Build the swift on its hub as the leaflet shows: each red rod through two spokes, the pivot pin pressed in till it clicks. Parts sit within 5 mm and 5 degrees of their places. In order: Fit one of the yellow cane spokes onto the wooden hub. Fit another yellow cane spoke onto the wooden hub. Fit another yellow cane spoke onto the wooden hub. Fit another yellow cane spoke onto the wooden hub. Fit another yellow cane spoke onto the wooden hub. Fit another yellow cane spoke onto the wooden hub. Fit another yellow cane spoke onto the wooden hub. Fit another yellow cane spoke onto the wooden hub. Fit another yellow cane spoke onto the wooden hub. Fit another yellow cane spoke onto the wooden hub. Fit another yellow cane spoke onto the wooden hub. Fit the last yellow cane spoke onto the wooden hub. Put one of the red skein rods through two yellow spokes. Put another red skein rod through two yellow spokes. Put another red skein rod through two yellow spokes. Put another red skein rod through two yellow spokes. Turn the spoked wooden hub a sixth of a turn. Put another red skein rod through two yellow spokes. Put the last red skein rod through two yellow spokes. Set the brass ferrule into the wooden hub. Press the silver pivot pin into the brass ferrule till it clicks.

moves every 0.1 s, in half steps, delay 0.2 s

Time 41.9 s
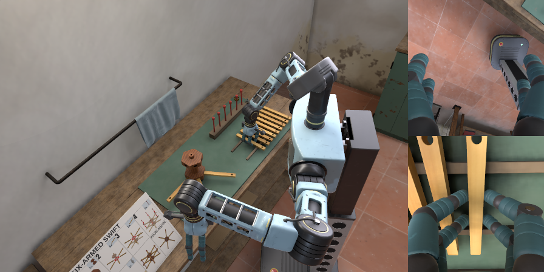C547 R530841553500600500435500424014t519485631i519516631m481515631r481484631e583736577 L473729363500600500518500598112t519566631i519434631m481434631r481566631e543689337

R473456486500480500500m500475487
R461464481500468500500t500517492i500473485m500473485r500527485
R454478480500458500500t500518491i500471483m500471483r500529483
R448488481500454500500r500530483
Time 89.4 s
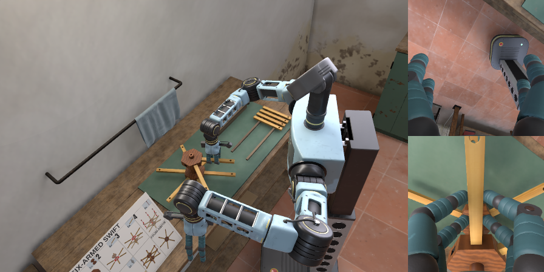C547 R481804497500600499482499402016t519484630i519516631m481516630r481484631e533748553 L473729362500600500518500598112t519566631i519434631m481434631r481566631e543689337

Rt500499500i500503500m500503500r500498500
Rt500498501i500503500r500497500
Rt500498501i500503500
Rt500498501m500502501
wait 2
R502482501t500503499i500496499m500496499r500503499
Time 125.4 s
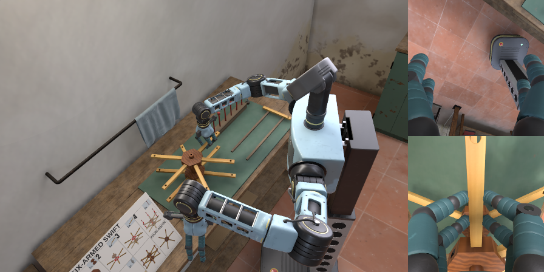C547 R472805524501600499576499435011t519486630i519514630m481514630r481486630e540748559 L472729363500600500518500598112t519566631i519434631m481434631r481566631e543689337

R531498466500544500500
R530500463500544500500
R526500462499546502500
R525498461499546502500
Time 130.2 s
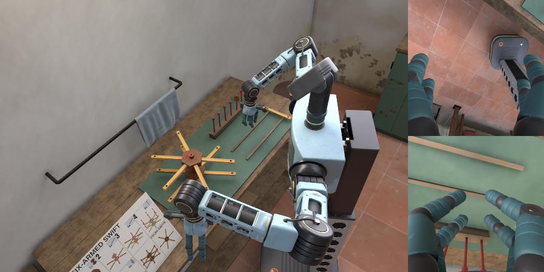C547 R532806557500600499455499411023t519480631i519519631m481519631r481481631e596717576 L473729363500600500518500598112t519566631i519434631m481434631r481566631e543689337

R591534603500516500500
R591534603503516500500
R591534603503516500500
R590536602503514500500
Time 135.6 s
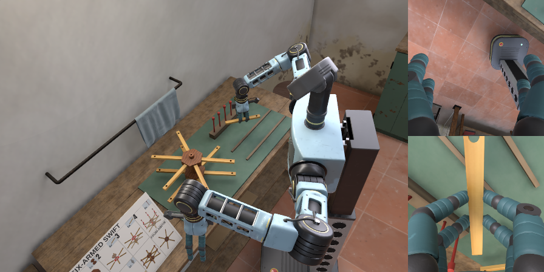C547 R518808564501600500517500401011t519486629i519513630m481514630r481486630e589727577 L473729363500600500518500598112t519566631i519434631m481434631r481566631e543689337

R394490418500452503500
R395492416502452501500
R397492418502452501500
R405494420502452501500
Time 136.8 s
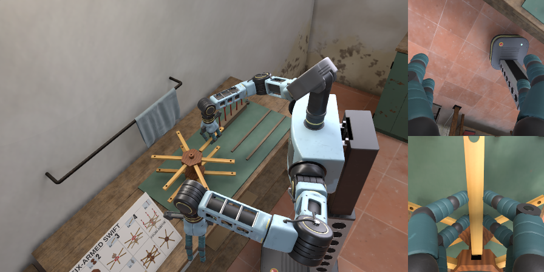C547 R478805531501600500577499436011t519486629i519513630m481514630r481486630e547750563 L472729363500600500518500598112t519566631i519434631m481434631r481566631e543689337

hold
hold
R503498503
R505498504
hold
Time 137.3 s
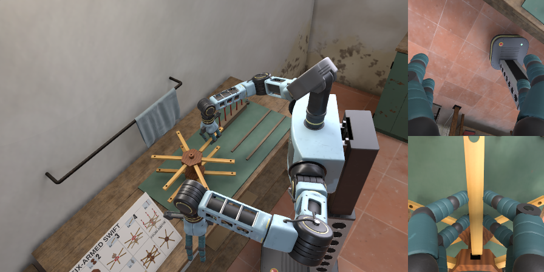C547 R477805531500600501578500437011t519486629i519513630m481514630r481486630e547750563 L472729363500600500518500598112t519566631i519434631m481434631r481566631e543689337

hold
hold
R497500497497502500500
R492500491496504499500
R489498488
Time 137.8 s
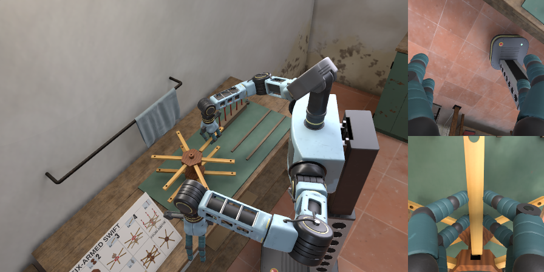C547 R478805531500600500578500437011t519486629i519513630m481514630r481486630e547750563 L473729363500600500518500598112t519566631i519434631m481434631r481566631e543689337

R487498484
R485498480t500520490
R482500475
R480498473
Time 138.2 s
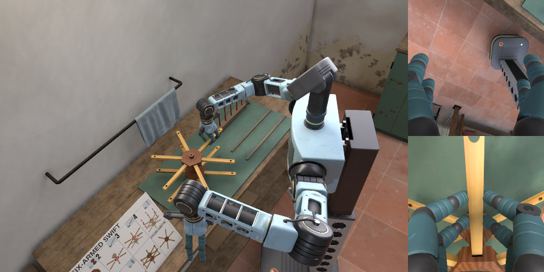C547 R476805529501600499576498436011t519486629i519513630m481514630r481486630e545750562 L472729363500600500518500598112t519566631i519434631m481434631r481566631e543689337

R480498473
R485498480
R490498487t500515494i500474486m500474486r500526486
Rt500505498i500491496m500491496r500509496
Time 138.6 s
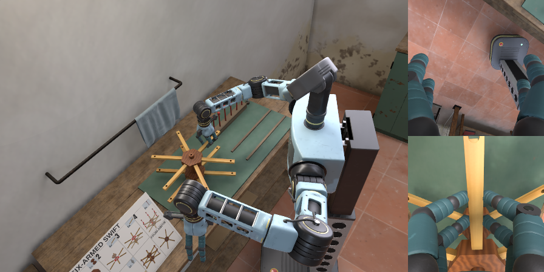C547 R472805525501600499576498436011t519486629i519513630m481514630r481486630e541751559 L472729363500600500518500598112t519566631i519434631m481434631r481566631e543689337

Rt500499500i500501500m500501500r500499500
Rt500497500i500503500m500503500r500497500
R504500501t500497500i500503500m500503500r500497500
hold
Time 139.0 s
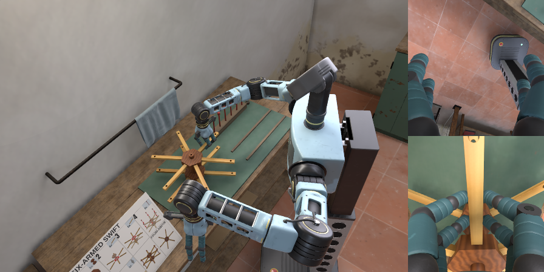C547 R471805523501600499576498436014t519485630i519515630m481515630r481485630e540751557 L472729363500600500518500598112t519566631i519434631m481434631r481566631e543689337

hold
Ri500503500m500502500r500497500
Rt500498501m500503501
R502498501i500503501r500497501
Rt500498501
hold
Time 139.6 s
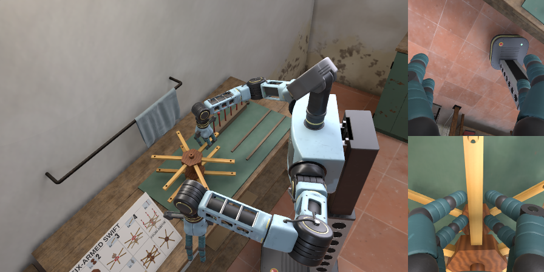C547 R471805523501600499576499436022t519481630i519519630m481520631r481480630e540751557 L472729363500600500518500598112t519566631i519434631m481434631r481566631e543689337

Ri500501500m500501500
Rt500499500
hold
R503490500t500502500i500495499m500496499r500505499
R503472500t500509497i500485495m500486495r500515495
R504458508500506500500t500504499i500492498m500492498r500508498
R505452522500518500500t500499501i500503501m500502501r500497501
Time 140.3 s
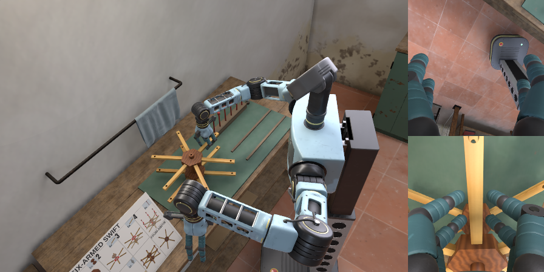C547 R471804523501600499576499436023t519480631i519519631m481520631r481481631e540751557 L472729363500600500518500598112t519566631i519434631m481434631r481566631e543689337

R506460536502530501500
R509474549500540503500
R510488554500546503500
R510498557499548502500t500499500
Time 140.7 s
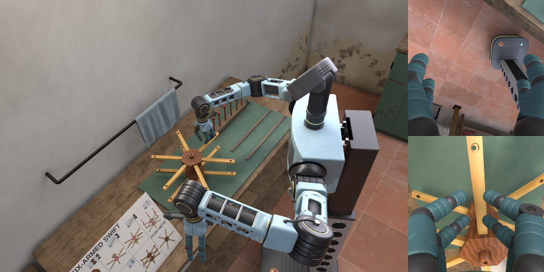C547 R471797527500600499569499428020t519482631i519518631m481517630r481482631e541749559 L472729362500600500518500598112t519566631i519434631m481434631r481566631e543689337

R509500559500548503500
R509502559500548503500
R510502557500548503500e523490519
R510502557500548503500
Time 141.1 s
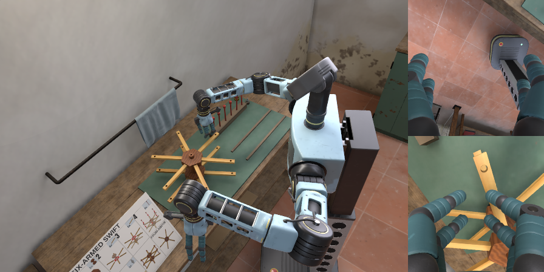C547 R473796536498600499547500412023t519480631i519519631m481519631r481481631e545748563 L473729363500600500518500598112t519566631i519434631m481434631r481566631e543689337

R511502556502550501500
R511502556502550501500
R508502556500550503500
R508504556500548503500
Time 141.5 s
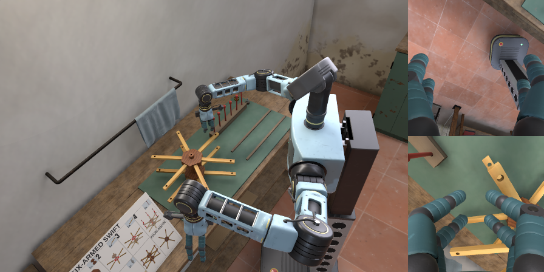C547 R474797546497600500520500402023t519480631i519519631m481519631r481481631e549747566 L473729363500600500518500598112t519566631i519434631m481434631r481566631e543689337

R508504556500548503500
R510504554500548503500
R511504556502548501500
R511504556502548501500
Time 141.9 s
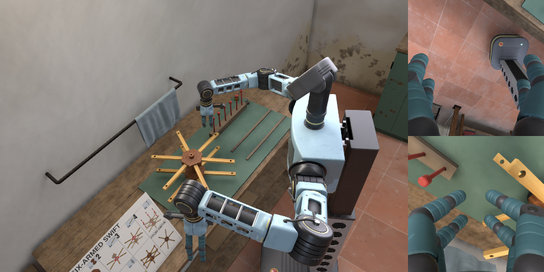C547 R475798555496600501493500400023t519480631i519519631m481519631r481481631e552746568 L473729363500600500518500598112t519566631i519434631m481434631r481566631e543689337

R508504556500548503500
R510506557500550503500
R509508559500550503500
R510508560500548503500
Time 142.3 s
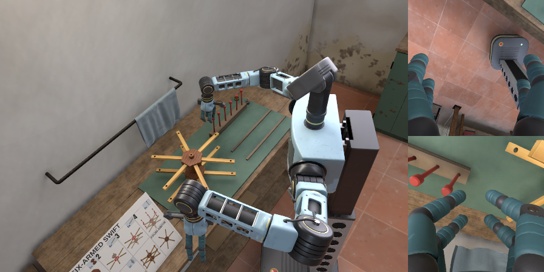C547 R476799564495600502465500406023t519480631i519519631m481519631r481481631e555746569 L473729363500600500518500598112t519566631i519434631m481434631r481566631e543689337

R510510557502544501500
R509510549502534501500
R508508535502524501500
R505504519
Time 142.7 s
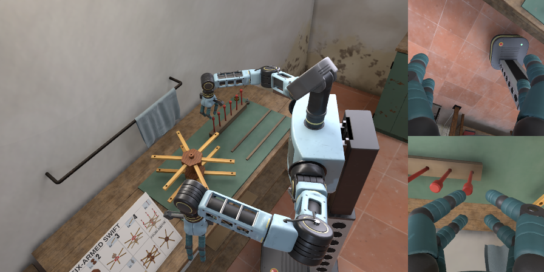C547 R477800574495600503441500419023t519480631i519519631m481519631r481481631e557746570 L473729363500600500518500598112t519566631i519434631m481434631r481566631e543689337

hold
hold
hold
hold
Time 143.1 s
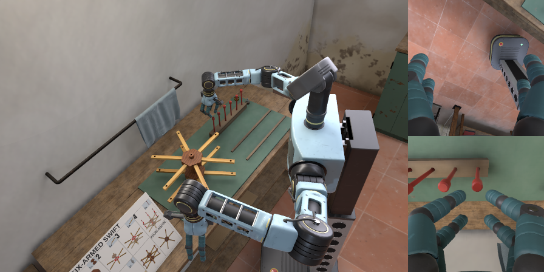C547 R478801578495600504435500424023t519480631i519519631m481519631r481481631e557746570 L473729363500600500518500598112t519566631i519434631m481434631r481566631e543689337

hold
R501498498
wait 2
R503516497499500502500
R502534494496500505500
R503542497
R503536497t500505500i500495500m500496500r500505500
R503524500
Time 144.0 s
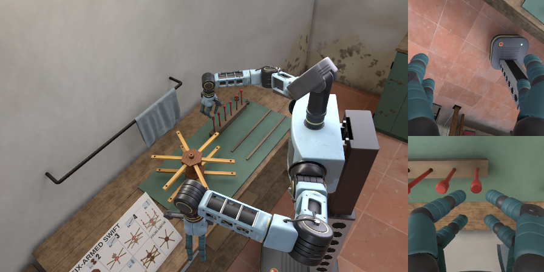C547 R478803577494600504435499424023t519480631i519519631m481519631r481481631e558746570 L473729363500600500518500598112t519566631i519434631m481434631r481566631e543689337

Rt500505500i500495500m500495500r500505500
Rt500505500i500495500m500495500r500505500
Rt500502499i500498499m500499499r500502499
R501500498t500504498i500492497m500494498r500507497
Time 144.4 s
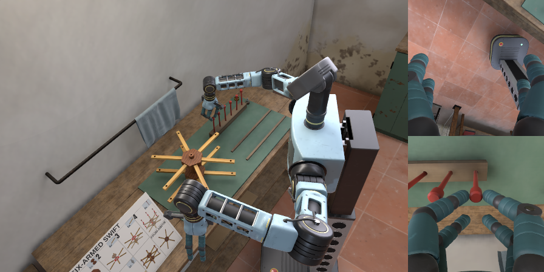C547 R478808577493600503435497424015t519485631i519516631m481515631r481485631e558748570 L473729363500600500518500598112t519566631i519434631m481434631r481566631e543689337

R501498498t500507496i500487494m500490495r500511495
R503480500t500509496i500485494m500488495r500512495
R503458500t500509497r500509496
R504426501
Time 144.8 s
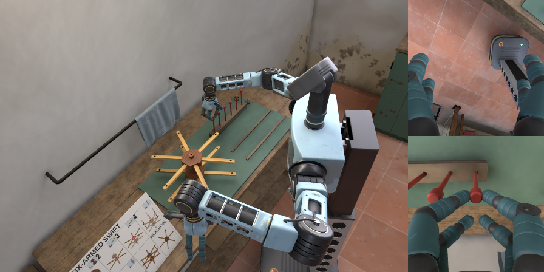C547 R478808577493600503435497424012t519486630i519514631m481510629r481491629e558748569 L473729363500600500518500598112t519566631i519434631m481434631r481566631e543689337

R504400498
R509384486500504500500
R513380469500510500500e501462511
R519384446500516500500
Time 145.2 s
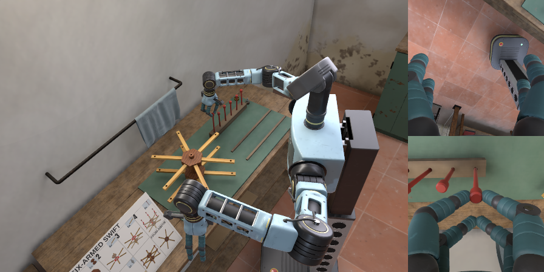C547 R478799577492600503435497424011t519487630i519514631m481507628r481494628e559745571 L473729363500600500518500598112t519566631i519434631m481434631r481566631e543689337

R523390425501520498500
R526396412500524497500
R529400405500526497500
R530414395498530499500e481474498
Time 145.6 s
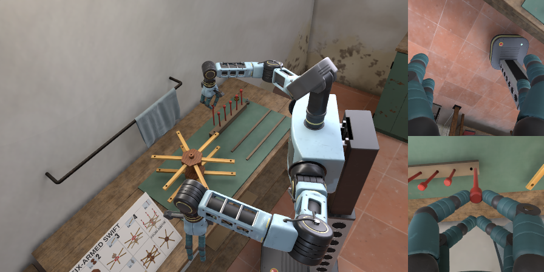C547 R480779570492600504430497429011t519487630i519514631m481507628r481494628e559740573 L473729363500600500518500598112t519566631i519434631m481434631r481566631e543689337

R533430385498532499500e477464497
R538458376498536499500e475460495
R540480370500536497500e472466493
R540494367500538497500e469470490
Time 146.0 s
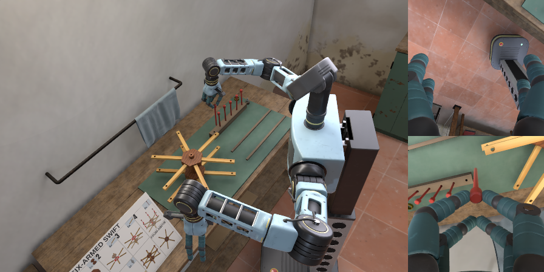C547 R484765553493600505419498441011t519487630i519514631m481507628r481494628e557735572 L472729363500600500518500598112t519566631i519434631m481434631r481566631e543689337

R539500364497538497500e456468482
R541504362497538497500e452466479
R541504362497538497500e442466470
R541504365497538497500e436468461 Le497496500
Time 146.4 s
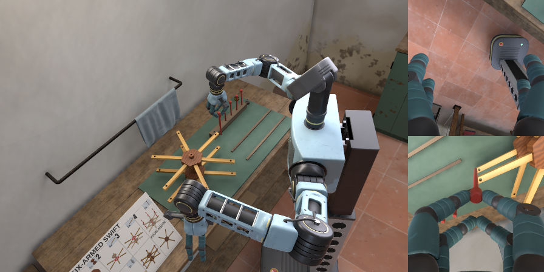C547 R490762531495600507409499459011t519487630i519514631m481507628r481494628e552730571 L473729363500600500518500598112t519566631i519434631m481434631r481566631e543689337

R538504368497538497500e435470457
R533504390498532499500e443468459
R527502416498524499500e455472463
R518502450498514499500
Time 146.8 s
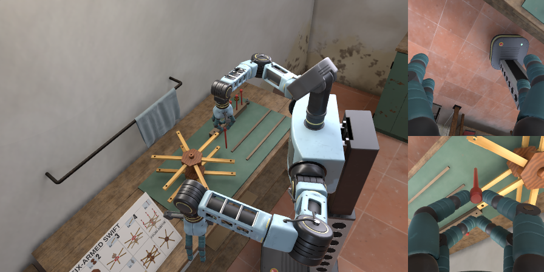C547 R496763509498600507402499479011t519487630i519514631m481507628r481494628e542725565 L473729363500600500518500598112t519566631i519434631m481434631r481566631e543689337

hold
hold
hold
R503500500
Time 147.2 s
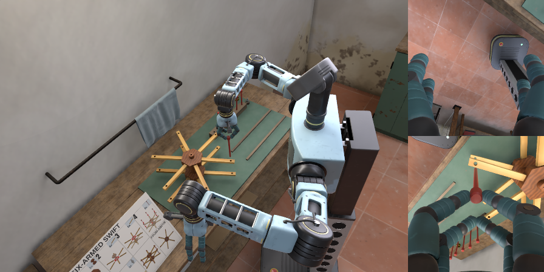C547 R499763498499600508401500490011t519487630i519514631m481507628r481494628e536721561 L472729362500600500518500598112t519566631i519434631m481434631r481566631e543689337

hold
R502504494
R500512484503500500500
R500518482506500499500
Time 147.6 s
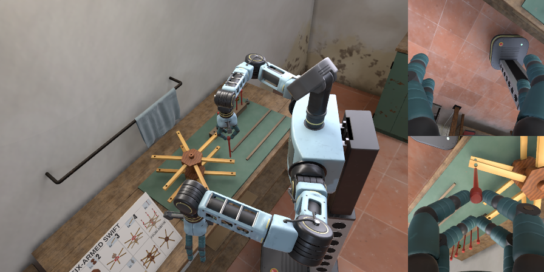C547 R499763498499600507401500490011t519487630i519514631m481507628r481494628e536721560 L472729363500600500518500598112t519566631i519434631m481434631r481566631e543689337

R500520487
R502520494
R503522500
R503532503
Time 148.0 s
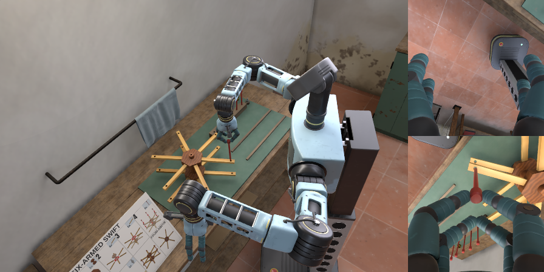C547 R499766496500600509401501490011t519487630i519514631m481507628r481494628e534722558 L472729362500600500518500598112t519566631i519434631m481434631r481566631e543689337

R503548505
R503570505
R505596507
R505608507
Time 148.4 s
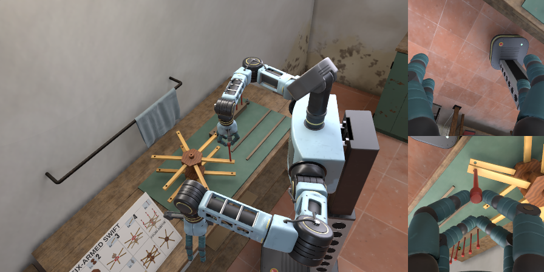C547 R499772496500600510400501490011t519487630i519514631m481507628r481494628e534724558 L473729362500600500518500598112t519566631i519434631m481434631r481566631e543689337

R505604507
R505578507
R505546504
hold
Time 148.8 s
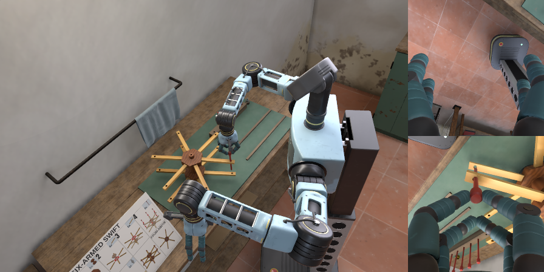C547 R499789497500600510401501490011t519487630i519514631m481507628r481494628e535731559 L472729362500600500518500598112t519566631i519434631m481434631r481566631e543689337

hold
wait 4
R502498504
hold
hold
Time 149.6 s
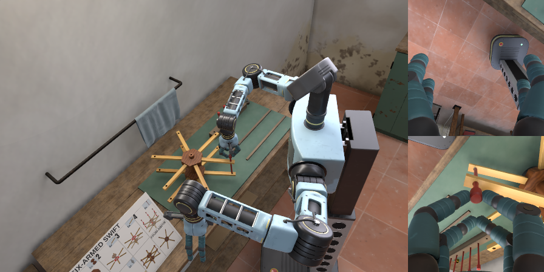C547 R499793497500600510401501490011t519487630i519514631m481507628r481494628e535734559 L472729362500600500518500598112t519566631i519434631m481434631r481566631e543689337

R503500503
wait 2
R503502500503500500500
R504502498
R504506498503500500500
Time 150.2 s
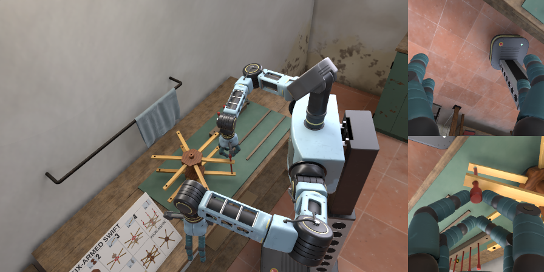C547 R499793497500600510401501490011t519487630i519514631m481507628r481494628e536734559 L472729362500600500518500598112t519566631i519434631m481434631r481566631e543689337

R503510500
R502518501e497498497
R503522503e497502495
R502526504
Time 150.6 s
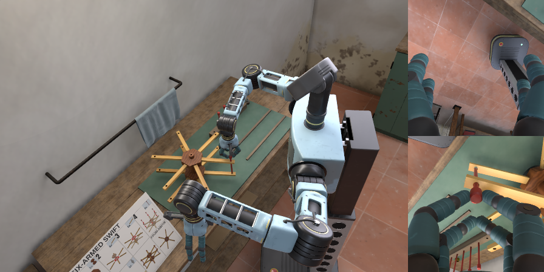C547 R500794497500599511401501490011t519487630i519514631m481507628r481494628e535734559 L472729362500600500518500598112t519566631i519434631m481434631r481566631e543689337

R503528505
R504526508493500502500
R504522511487500503500
R502514510487500503500
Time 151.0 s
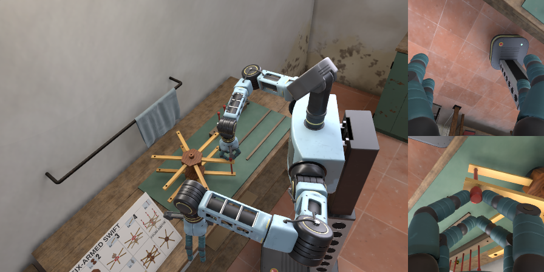C547 R500799497500599511401501490011t519487630i519514631m481507628r481494628e535735558 L472729362500600500518500598112t519566631i519434631m481434631r481566631e543689337

R502506507
hold
hold
hold
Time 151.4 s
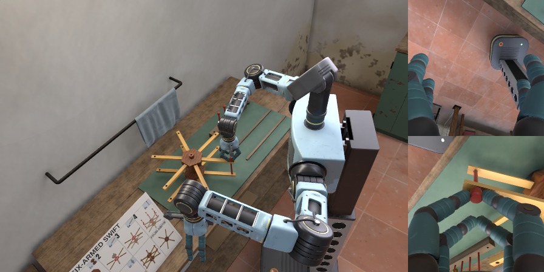C547 R500801499499600505400500490011t519487630i519514631m481507628r481494628e538736561 L473729363500600500518500598112t519566631i519434631m481434631r481566631e543689337

R503500500t500504499i500492498m500497499r500503499
R503502503t500501500i500501500m500501500r500501500
Rt500498500i500502500m500502500r500498500
R503498503t500496500i500504500m500504500r500496500
R502482501t500496500i500503500m500504500r500495500
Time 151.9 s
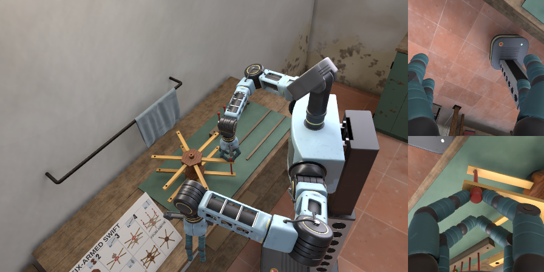C547 R500801498499600505401499490012t519486631i519514631m481507628r481494628e538736561 L472729362500600500518500598112t519566631i519434631m481434631r481566631e543689337

R502466504i500503500m500503500
R498454524500494500500m500505501r500494501
R495452553500488500500t500499500m500506502r500493502
R489464586500480500500t500499500m500506502r500493502
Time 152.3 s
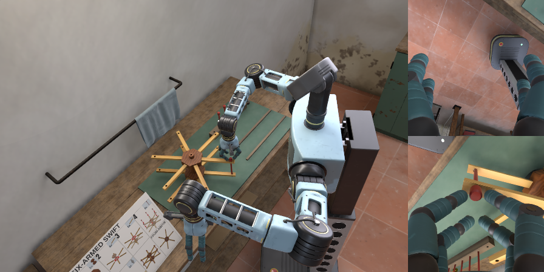C547 R500799499499600505401499490020t519482631i519518631m481511628r481490628e538736562 L472729363500600500518500598112t519566631i519434631m481434631r481566631e543689337

R484482614500472500500t500499500m500505502
R483496628500468500500r500497501
R482502635502466501500m500502501r500498501
R482506635502466501500
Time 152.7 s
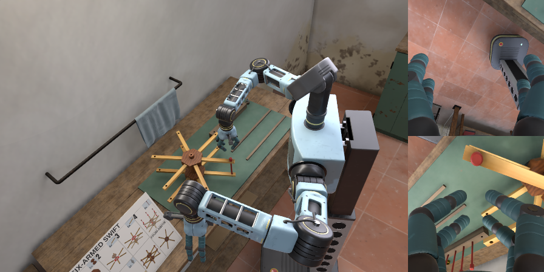C547 R498793510498600505402499480022t519481631i519519631m481517630r481483630e546732568 L473729362500600500518500598112t519566631i519434631m481434631r481566631e543689337

R480508634503466500500
R480508634503464500500m500501500e552490519
R482510633503464500500e543490514
R482510633503464503500e535490511
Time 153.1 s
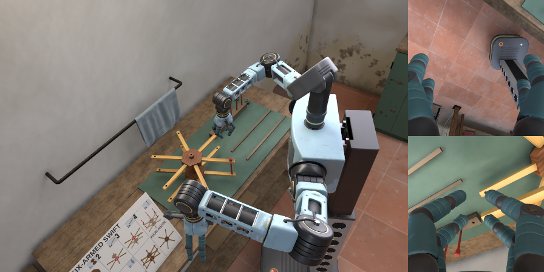C547 R494794532497600504408499462022t519481631i519519631m481519631r481481631e558731573 L473729363500600500518500598112t519566631i519434631m481434631r481566631e543689337

R482512633503464503500
R480512634503466503500
R480514634503466500500
R482518633503468500500
